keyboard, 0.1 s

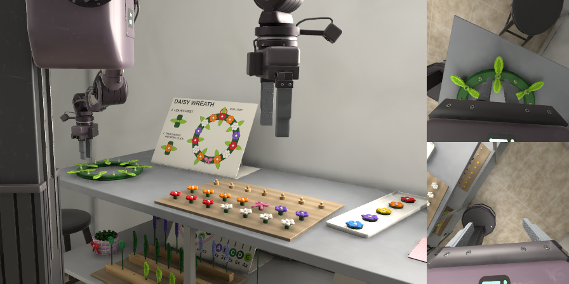R 99 103 721, 0 100 0, 8 0 -100, 110. L -489 377 1699, 0 100 0, 34 0 94, 25. Base. Camera 434, 0 18 98, 100 -1 0

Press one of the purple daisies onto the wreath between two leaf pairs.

L> d14 r3 s3 e2 z25
